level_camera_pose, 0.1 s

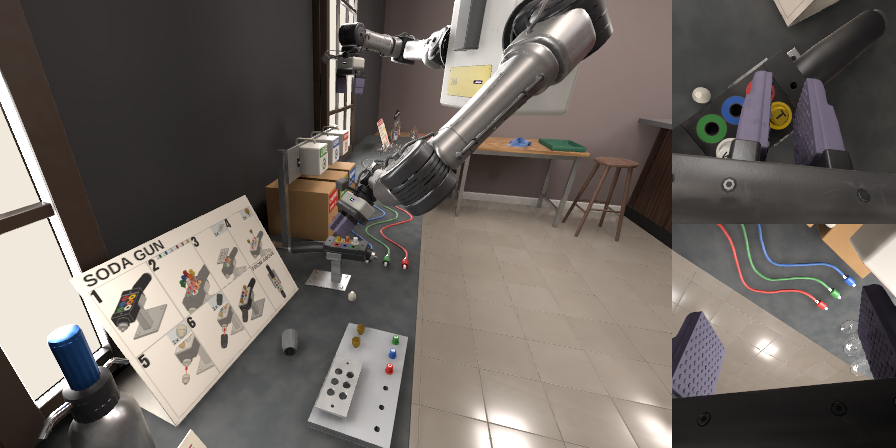R 49 39 1239, -4 100 -4, -57 1 82, 94. L 10 378 771, -62 70 -35, -50 0 87, 19. Base. Camera 549, 0 42 91, 100 -1 0
R512510560496600496443501582094 L503594443438570465450500587019 B500500500

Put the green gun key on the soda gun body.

L504590439439571466451499587026
